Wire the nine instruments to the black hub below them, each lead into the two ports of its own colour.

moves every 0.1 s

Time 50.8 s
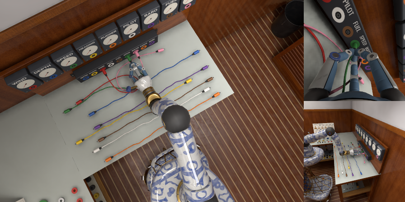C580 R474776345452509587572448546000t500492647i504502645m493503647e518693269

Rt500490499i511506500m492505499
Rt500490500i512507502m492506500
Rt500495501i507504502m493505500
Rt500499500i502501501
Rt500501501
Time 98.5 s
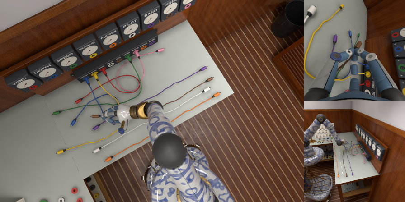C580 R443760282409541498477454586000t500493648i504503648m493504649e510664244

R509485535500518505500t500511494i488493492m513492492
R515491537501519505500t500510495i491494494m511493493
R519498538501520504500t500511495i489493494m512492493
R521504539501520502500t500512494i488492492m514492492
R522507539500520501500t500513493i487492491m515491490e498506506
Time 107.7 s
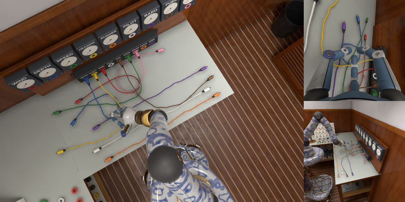C580 R452768279419558508480459589015t500484646i514508647m486508646e506660235

R490510466499479498500
R490513466499479499500
R490515467500480499500
R490516467500480500500
R490516468499480501500
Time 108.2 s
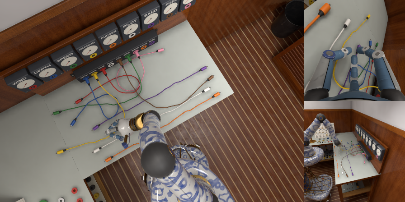C580 R447776260422559479449459576015t500484646i514508647m486508646e501664238

R491515470499481501500
R492513474499484501500
R494509480499488501500e488511501
R496506488499492501500
R499503495
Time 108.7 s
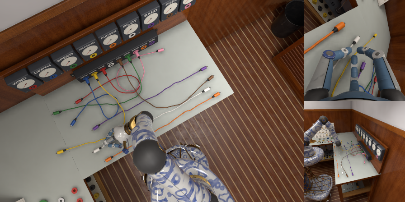C580 R444781250428557461434459563015t500484646i514508647m486508646e495671240

R500501498500499500500
hold
hold
R493503496
R487507492
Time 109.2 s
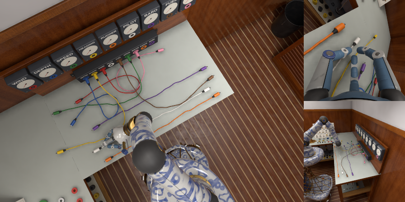C580 R442782248428557461434459563015t500484646i514508647m486508646e495671240

R483511490
R485513492
R491511495
R496508497
R499504499
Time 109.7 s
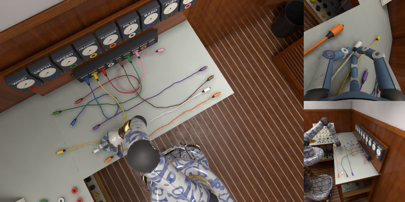C580 R437787245428557461434459563015t500485646i514508647m487508646e491675240

Rm500500501
Rt500499501
Rt500501501i498499500m501498501
Rt500503501i496498500m504496500
Rt500504501
Rt500504501i495497500m505496500
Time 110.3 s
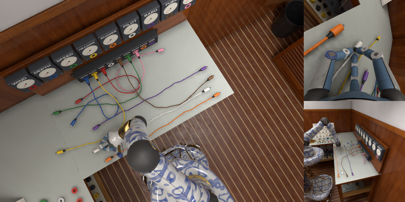C580 R437788245428557461434459563008t500489646i511506647m490506647e491676240

Rt500504500i495497500m505497500
Rt500505500m505496499
Rt500506500i495497500m506496499
Rt500507499i495497499m503498498
Ri494497499
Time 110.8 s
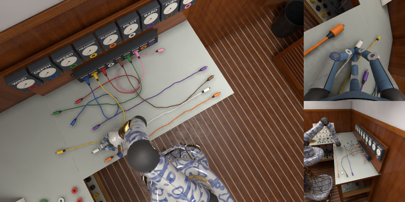C580 R437788245428557461434459563001t500492649i506504648m492506649e491676240

Rt500505498i496498498m505495497
Rt500517490i482488486m521485486
Rt500512493i487492491m516488490
R500499500t500509496i492494495m511491494
R500496500
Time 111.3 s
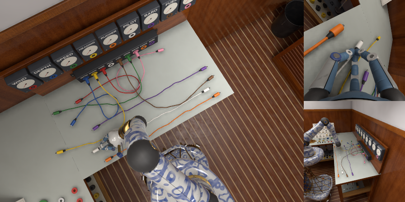C580 R437788245428557461434459563000t500494648i504504647m493506648e491676240

R500492500
R500487500t500509495
R500484500t500510494i491494494m512491492
R500489500t500511494i490493493m513491491
R500495500t500512494i489492493m514490491
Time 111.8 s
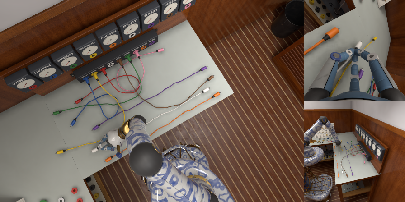C580 R437782245428557461434459563000t500493648i504503647m493506648e493671238

Rt500513493i488492492m515490490
Rt500509495i492494495m511492493
hold
hold
Rt500511495i491494494m512492493
